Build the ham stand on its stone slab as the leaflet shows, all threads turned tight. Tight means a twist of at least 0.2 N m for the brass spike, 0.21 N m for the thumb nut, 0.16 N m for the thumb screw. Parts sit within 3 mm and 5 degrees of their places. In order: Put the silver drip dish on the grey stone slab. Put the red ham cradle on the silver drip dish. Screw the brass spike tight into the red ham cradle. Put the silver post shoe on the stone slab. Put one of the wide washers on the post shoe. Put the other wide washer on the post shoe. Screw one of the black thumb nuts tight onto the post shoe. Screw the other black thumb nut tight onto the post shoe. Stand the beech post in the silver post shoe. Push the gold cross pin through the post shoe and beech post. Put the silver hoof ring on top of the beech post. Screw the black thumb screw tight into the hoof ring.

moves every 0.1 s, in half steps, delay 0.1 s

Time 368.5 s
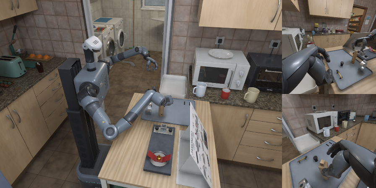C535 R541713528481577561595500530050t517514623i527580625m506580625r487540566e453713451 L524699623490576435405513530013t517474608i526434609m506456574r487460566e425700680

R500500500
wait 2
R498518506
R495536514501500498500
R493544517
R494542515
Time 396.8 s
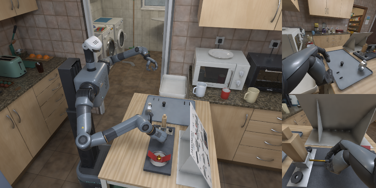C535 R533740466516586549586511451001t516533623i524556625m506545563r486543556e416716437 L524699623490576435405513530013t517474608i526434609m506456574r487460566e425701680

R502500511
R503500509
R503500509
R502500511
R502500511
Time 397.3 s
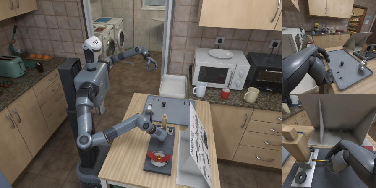C535 R534740469516586549586511451001t516533623i524556625m506545563r486543556e417717438 L524699623490576435405513530013t517474608i526434609m506456574r487460566e425701680

R501500508
R501500508
R502500511
R502498511
R502500511
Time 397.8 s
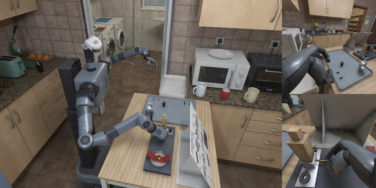C535 R535740472516586549586511451001t516533623i524556625m506545563r486543556e418717438 L524699623490576435405513530013t517474608i526434609m506456574r487460566e425701680

R502500511
R502500511
R503500509
R503500509
R502498511
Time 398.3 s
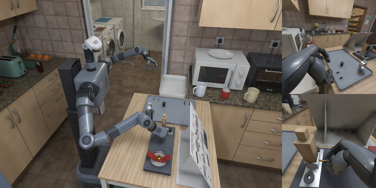C535 R535740475516586549586512451001t516533623i524556625m506545563r486543556e420718439 L524699623490576435405513530013t517474608i526434609m506456574r487460566e425701680

R500500510
R500500510
R502500511
R502500511
R501500508
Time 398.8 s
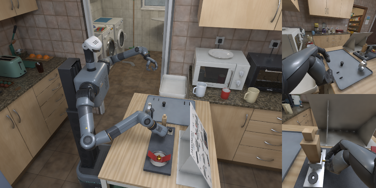C535 R536740478516586549586511451001t516533623i524556625m506545563r486543556e421719440 L524699623490576435405513530013t517474608i526434609m506456574r487460566e425701680

R501500506
hold
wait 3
R500500503
hold
R502500504
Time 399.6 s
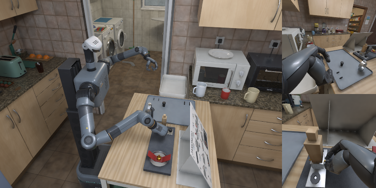C535 R536740479516586549586511451001t516533623i524556625m506545563r486543556e422719440 L524699623490576435405513530013t517474608i526434609m506456574r487460566e425701680

hold
Rt504509498i499491497
Rt504511497i499489496m500500501
Rt504513496i499488495
Rt505515495i499485494
Lt500501501i500498503
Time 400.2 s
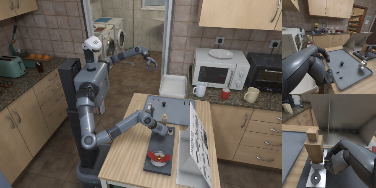C535 R536740479516586549586511451001t516533623i524556625m506545564r486543556e422719440 L524699622490576435405513530013t517474608i526434609m506456574r487460566e425701680

Lt499507508i500490511
Lt499521515i502475516
Lt500529513i503468511
Lt500530505i502474502
hold
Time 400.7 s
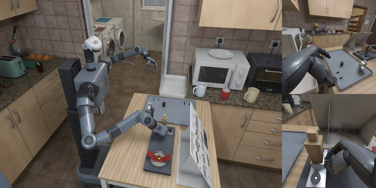C535 R536740479516586549586511451000t516534623i524556625m506545564r486543556e422719440 L524699622490576435405513530054t516499624i528402626m506456574r487460566e425701680

Lt500509498
hold
hold
Rt504516495i498484493
Rt505518494i499482492
hold
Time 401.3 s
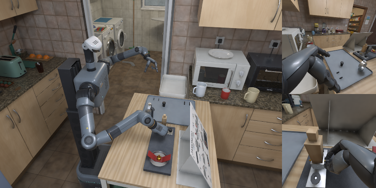C535 R536740479516586549586511451000t516534623i524556625m506545564r486543556e422719440 L524699622490576435405513530069t516513622i529399625m506456574r487460566e425701680

hold
hold
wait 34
Rt504513496i499487494 L502502490502514501500t500491502i500501500
Rt501505499i499495498 L504504476503530502500t501490502i500503500
Rt500499500i500501500 L507508459505534503500i500503500
